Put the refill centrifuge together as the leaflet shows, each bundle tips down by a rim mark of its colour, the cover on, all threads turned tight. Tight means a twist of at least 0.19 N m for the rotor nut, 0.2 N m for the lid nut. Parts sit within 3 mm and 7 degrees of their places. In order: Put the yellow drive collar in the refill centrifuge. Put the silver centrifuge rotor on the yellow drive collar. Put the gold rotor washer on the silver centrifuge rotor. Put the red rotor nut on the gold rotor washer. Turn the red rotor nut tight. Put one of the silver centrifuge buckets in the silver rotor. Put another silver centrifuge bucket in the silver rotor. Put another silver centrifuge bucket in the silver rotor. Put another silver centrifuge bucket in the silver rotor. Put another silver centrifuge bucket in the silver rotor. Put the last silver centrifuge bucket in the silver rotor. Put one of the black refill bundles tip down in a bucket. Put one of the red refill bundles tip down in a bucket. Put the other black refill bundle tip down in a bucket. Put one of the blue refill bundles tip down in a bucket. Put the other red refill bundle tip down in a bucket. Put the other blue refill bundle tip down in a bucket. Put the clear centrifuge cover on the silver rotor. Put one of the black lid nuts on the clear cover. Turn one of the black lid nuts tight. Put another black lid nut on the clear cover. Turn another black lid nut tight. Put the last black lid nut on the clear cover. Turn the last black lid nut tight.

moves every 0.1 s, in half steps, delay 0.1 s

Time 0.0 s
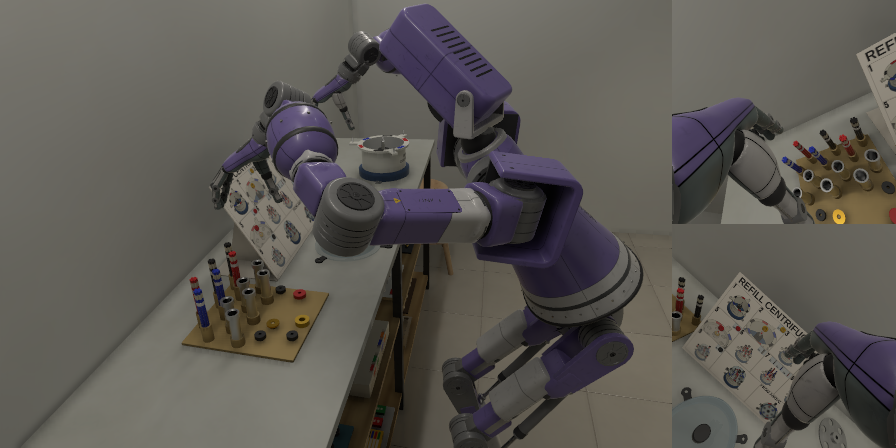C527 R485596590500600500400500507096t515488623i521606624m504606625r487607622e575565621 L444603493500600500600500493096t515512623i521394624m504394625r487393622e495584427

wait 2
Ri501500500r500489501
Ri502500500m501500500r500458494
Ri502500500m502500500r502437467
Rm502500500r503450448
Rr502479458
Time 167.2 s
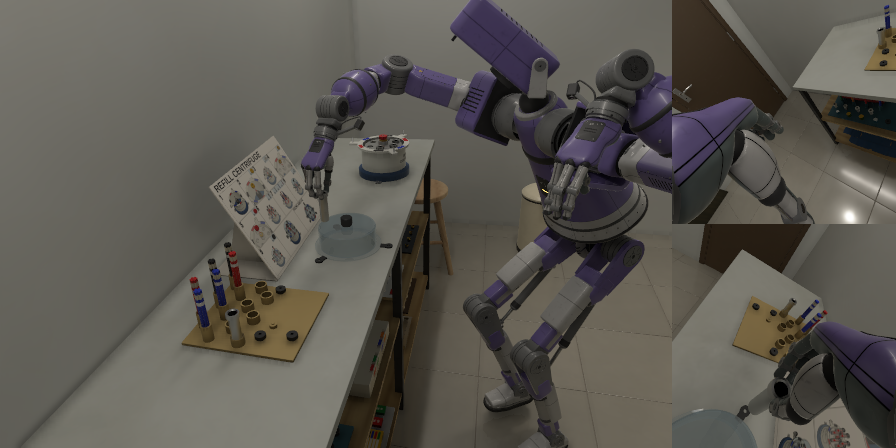C527 R480631565500600500448500414022t514528624i524565625m506565625r489543556e537574644 L594597460500600500575500566096t515512623i521394624m504394625r487393622e666597456

B456466500
B458468500
B460469500
B463472501
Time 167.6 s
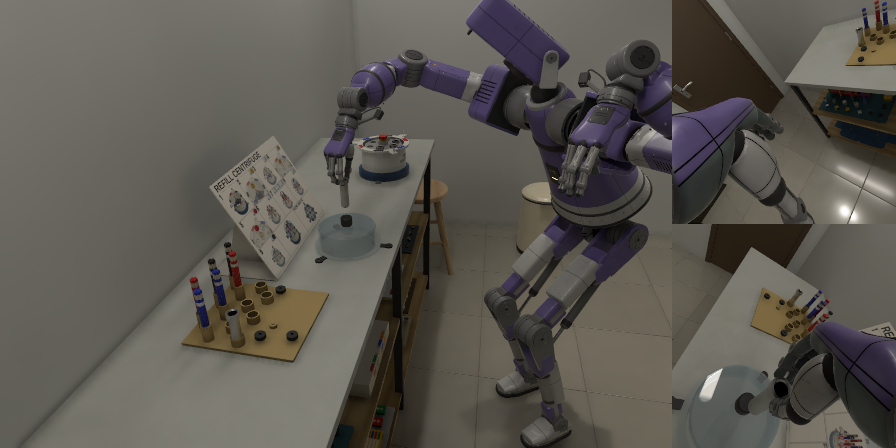C527 R493631586500600500448500414022t514528624i524565625m506565625r489543556e551574665 L608597480500600500575500566096t515512623i521394624m504394625r487393622e680597477

B466474501
R499500498 B470477500
B474480500
B478483500
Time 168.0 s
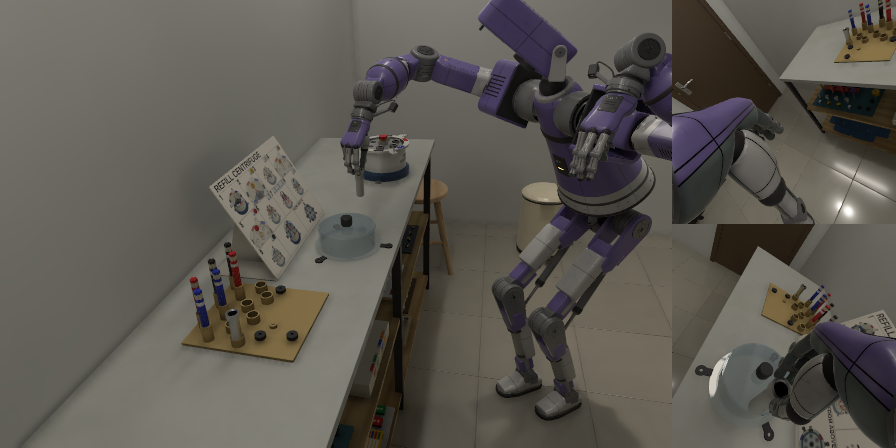C527 R504631602500600500449500414022t514528624i524565625m506565625r489543556e561574681 L619597496500600500575500566096t515512623i521394624m504394625r487393622e691597493

B482487500
B486490500
B491493500
hold
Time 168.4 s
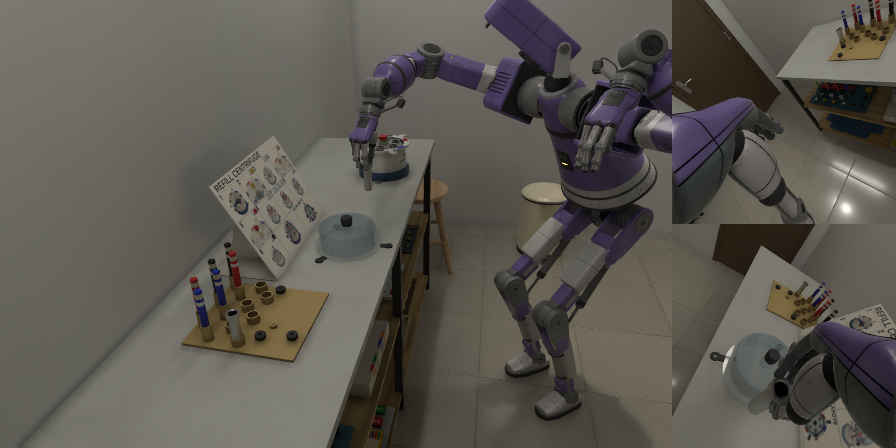C527 R510631610500600500449500414022t514528624i524565625m506565625r489543556e567574689 L625597505500600500575500566096t515512623i521394624m504394625r487393622e697597501

hold
hold
hold
hold
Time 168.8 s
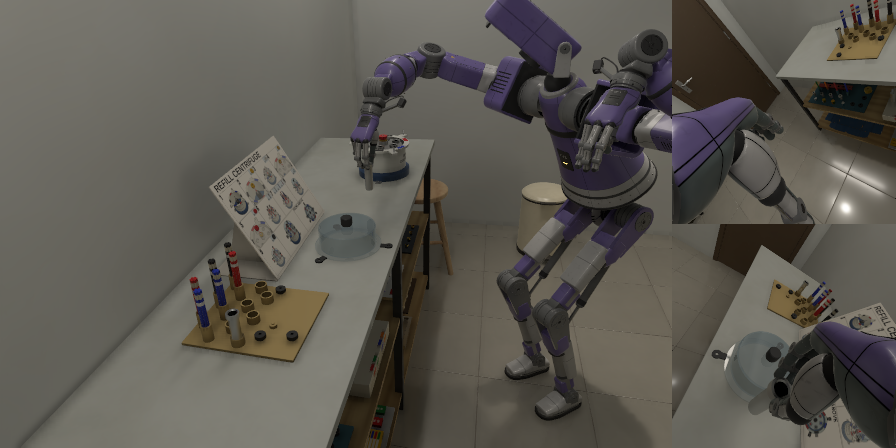C527 R510631611500600500449500414022t514528624i524565625m506565625r489543556e568574690 L625597505500600500575500566096t515512623i521394624m504394625r487393622e698597502

hold
hold
R501500504
R504496533500504500500
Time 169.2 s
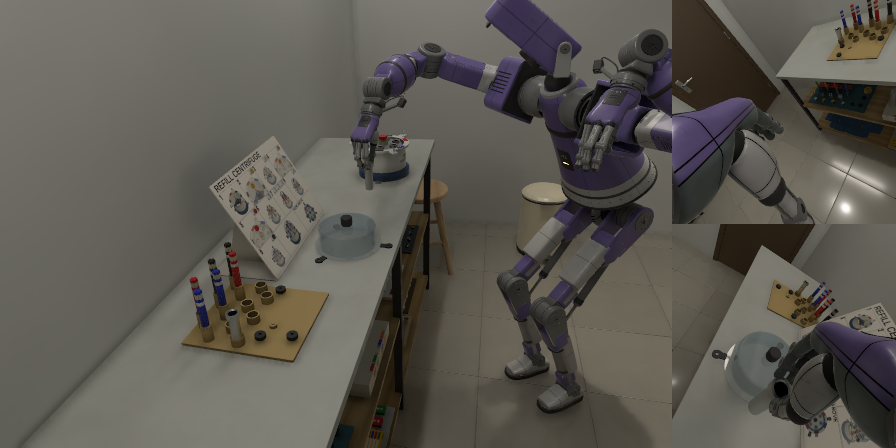C527 R510631611500600500449500414022t514528624i524565625m506565625r489543556e568574690 L625597506500600500575500566096t515512623i521394624m504394625r487393622e698597502

R505494566500506500500
R506492593500508500500
R510490603500510500500
R511490608500512500500
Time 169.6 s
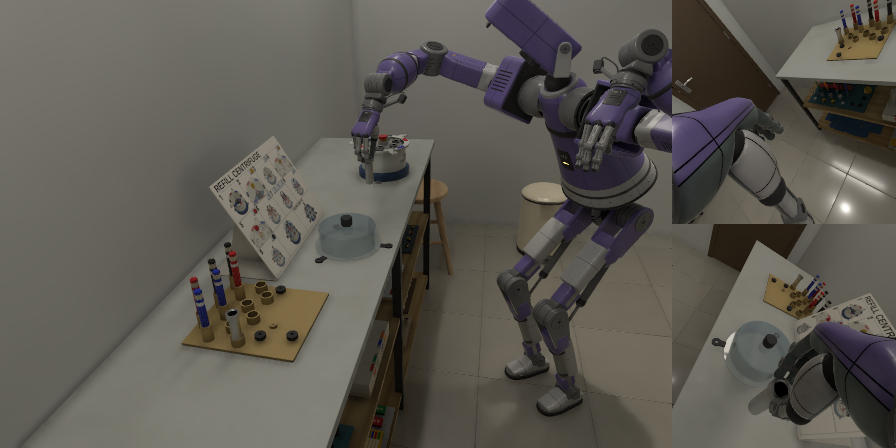C527 R512630624500600500445500416022t514528624i524565625m506565625r489543556e572574700 L625597506500600500575500566096t515512623i521394624m504394625r487393622e698597502

R509490606502510499500
R509492609500510497500
R509490609500510500500
R510490610500512500500
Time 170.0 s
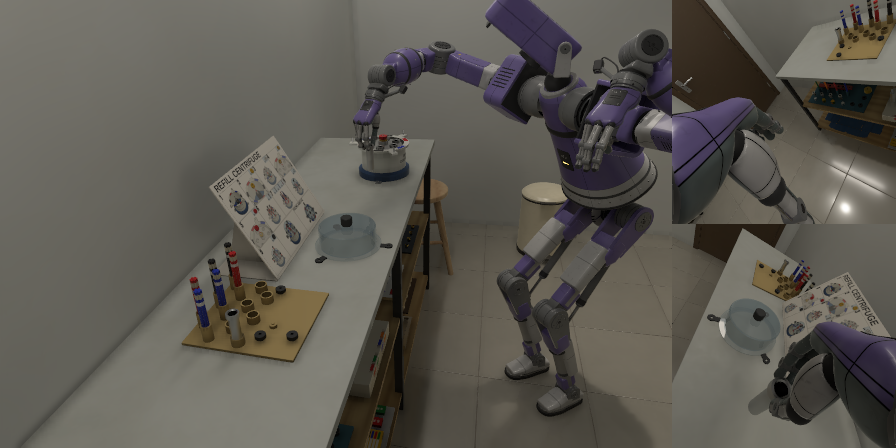C527 R514628648500600500438500421022t514528624i524565625m506565625r489543556e582578717 L625597506500600500575500566096t515512623i521394624m504394625r487393622e698597502

R508490607502512499500
R508490607502510499500
R508490607502510499500
R509490609502510499500
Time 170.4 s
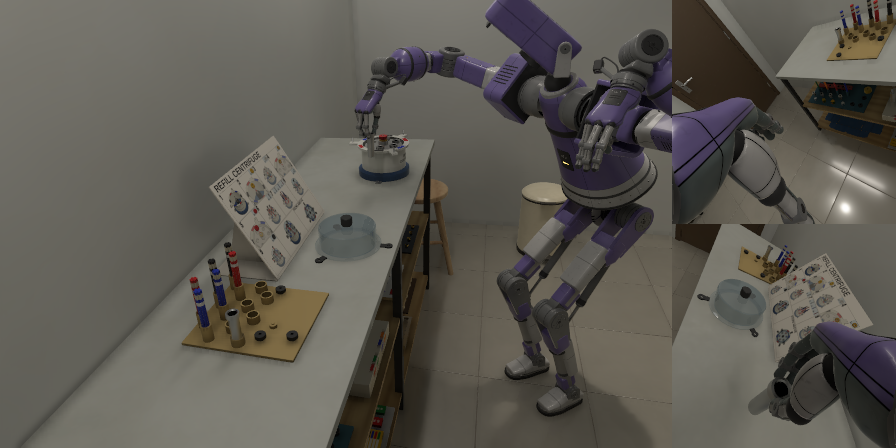C527 R516626672499600500432499427022t514528624i524565625m506565625r489543556e594585729 L625597506500600500575500566096t515512623i521394624m504394625r487393622e698597502

R510490610502512499500t503522492
R508490607502512499500
R506490609502510499500
R507490610500510500500
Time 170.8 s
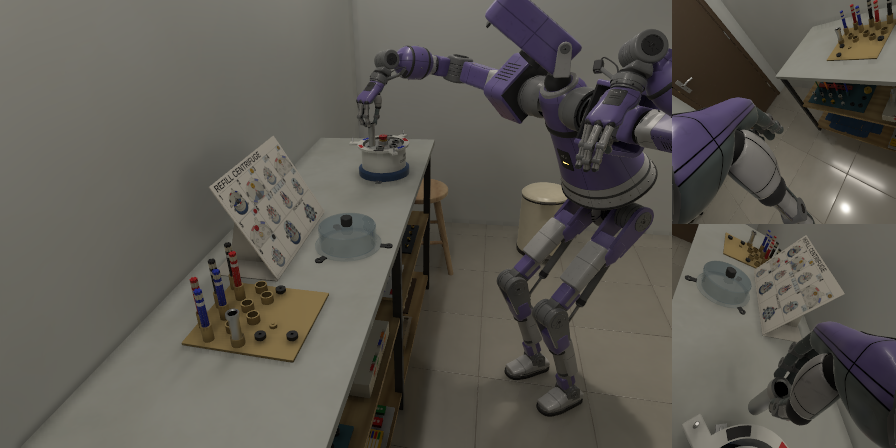C527 R518624696500600500426500433022t515528624i524565625m506565625r489543556e602592736 L625597506500600500575500566096t515512623i521394624m504394625r487393622e698597502

R509492606500512500500
R510504603502512499500
R506518593503510500500
R503532567
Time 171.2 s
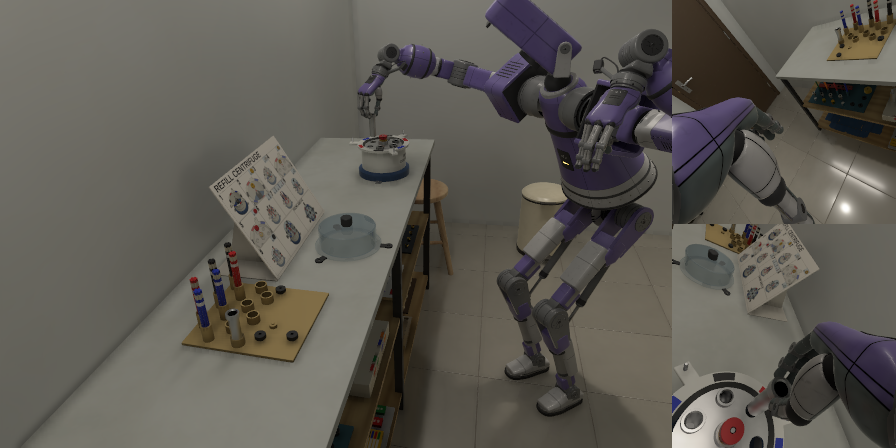C527 R520623719500600499421499439022t515528624i524565625m506565625r489543556e607598738 L625597506500600500575500566096t515512623i521394624m504394625r487393622e698597502

R501536536502502499500
R501524514502502499500
hold
hold
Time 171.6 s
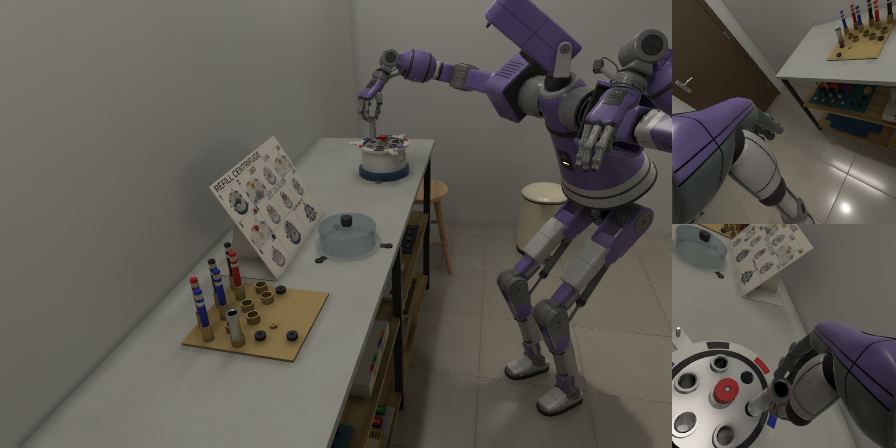C527 R521629729500600500419500442022t515528624i524565625m506565625r489543556e609601739 L625597506500600500575500566096t515512623i521394624m504394625r487393622e698597502

hold
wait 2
R499500498
hold
R499500498
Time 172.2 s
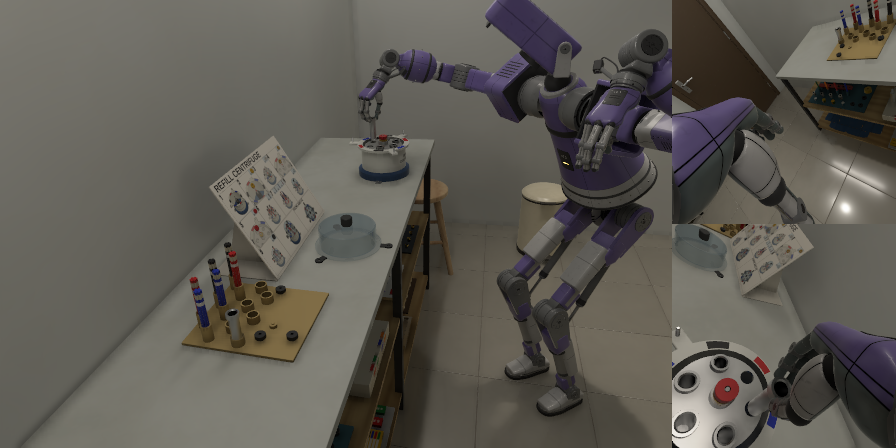C527 R521629729500600500419500442022t515528624i524565625m506565625r489543556e609601739 L625597506500600500575500566096t515512623i521394624m504394625r487393622e698597502

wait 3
R500502500
R500508500
R500512500
R500512500
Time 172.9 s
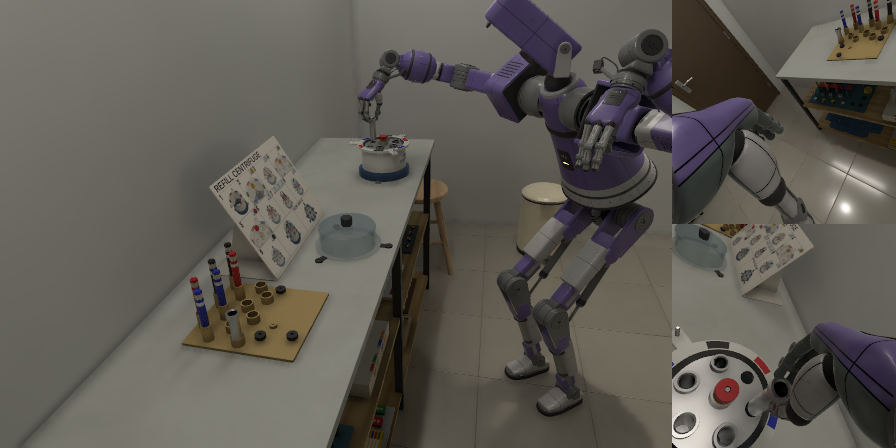C527 R521630729500600500419500442022t515528624i524565625m506565625r489543556e609601739 L625597506500600500575500566096t515512623i521394624m504394625r487393622e698597502

R500510500
R500510500
R500512500
R500510500
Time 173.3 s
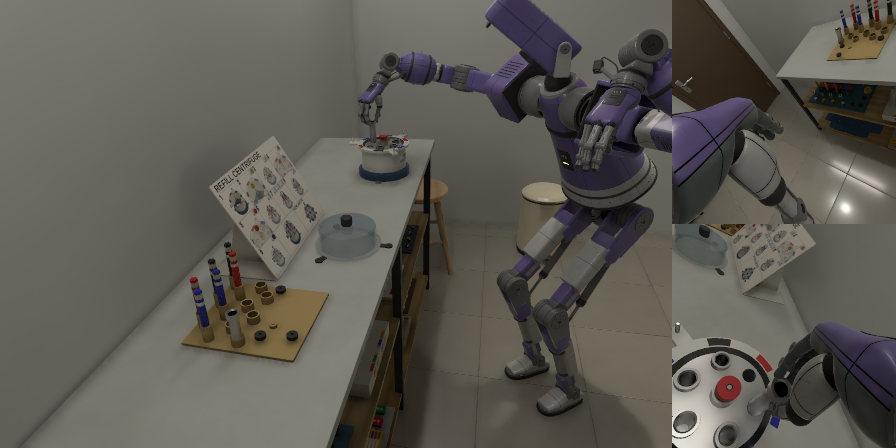C527 R520633729500600500419500442022t515528624i524565625m506565625r489543556e609601739 L625597506500600500575500566096t515512623i521394624m504394625r487393622e698597502

hold
hold
R501520502498500504500
R504542502497500505500e516518507
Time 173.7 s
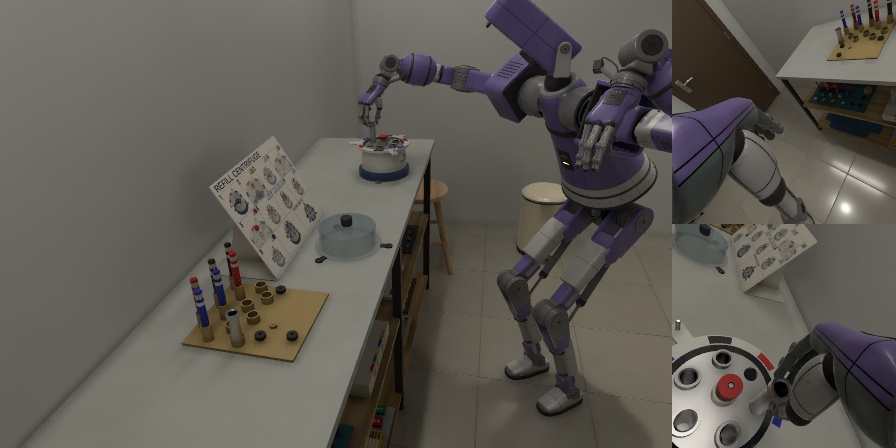C527 R520634728500600500419500442022t515528624i524565625m506565625r489543556e609602739 L625597506500600500575500566096t515512623i521394624m504394625r487393622e698597502

R504552502e517514505
R500554500e513508503
R499546498
R500540500t502521493
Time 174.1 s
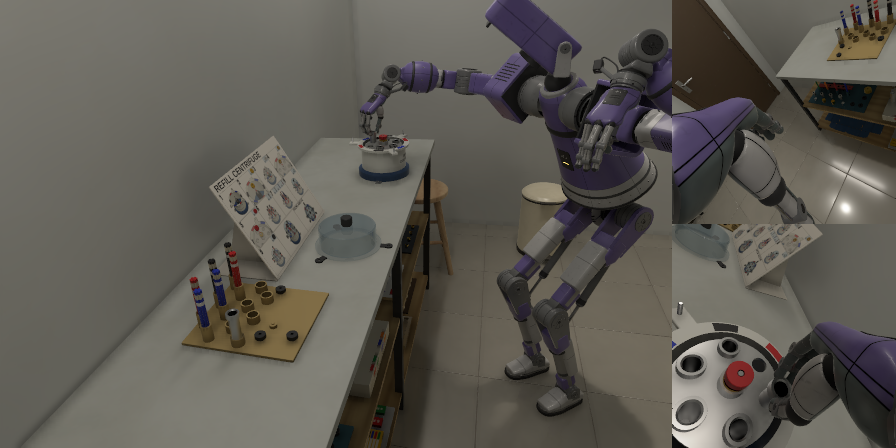C527 R521644729498600499419497442022t515528624i524565625m506565625r489543556e612605740 L625597506500600500575500566096t515512623i521394624m504394625r487393622e698597502

R500522500
hold
R500500500
hold
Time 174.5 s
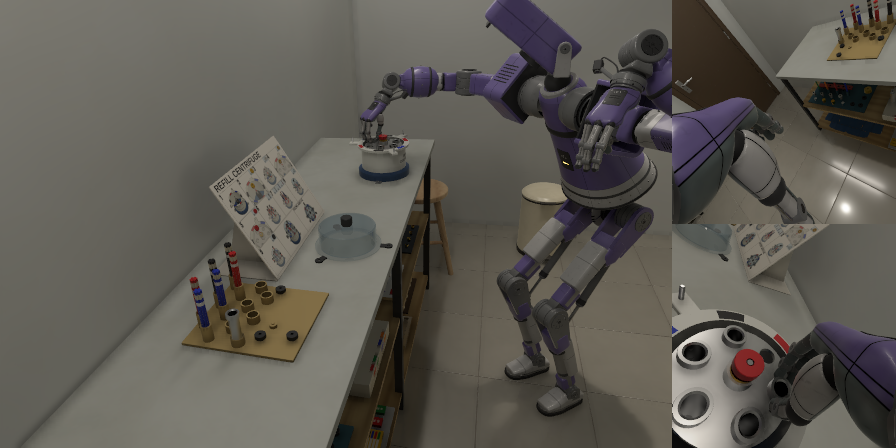C527 R521650729498600499419497442022t515528624i524565625m506565625r489543556e613606740 L625597506500600500575500566096t515512623i521394624m504394625r487393622e698597502

Rt501516495i499490497m500492497
Rt500506499i500497499m500497499
Rt500499500i500501500m500501500
Rt500499500i499502500
